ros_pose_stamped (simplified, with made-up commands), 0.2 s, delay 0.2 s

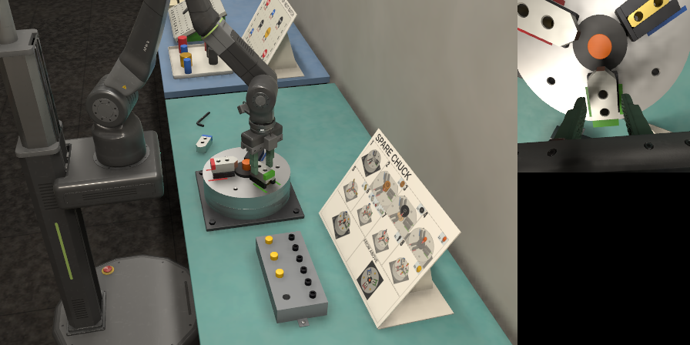R 446 -195 142, 0 0 -100, 87 50 0, 44. Base. Camera 183 -1457 1051, 16 80 -59, 98 -20 0
pose: {position: {x: 0.4458, y: -0.1949, z: 0.1423}, orientation: {x: -0.501, y: -0.866, z: 0.000, w: 0.000}}
gripper: {position: 0.0438}
base: {forward: 0.0000, left: 0.0000, turn_left: 0.000}

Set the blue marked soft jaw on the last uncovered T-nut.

pose: {position: {x: 0.4457, y: -0.1949, z: 0.1967}, orientation: {x: -0.501, y: -0.866, z: 0.000, w: 0.000}}
